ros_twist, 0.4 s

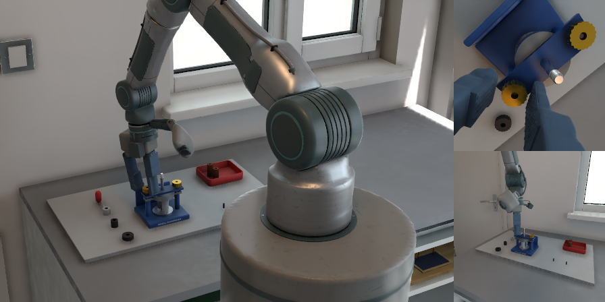R 597 72 107, -12 -7 -99, -83 -53 14, 33. Base. Camera -915 680 977, 80 -43 -43, -47 -88 1

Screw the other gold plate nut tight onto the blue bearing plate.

twist: {linear: {x: 0.026, y: -0.012, z: 0.000}, angular: {x: -0.01, y: -0.01, z: 2.19}}
gripper: {position: 0.033}
cmd_vel: {linear: {x: 0.000, y: 0.000}, angular: {z: 0.000}}
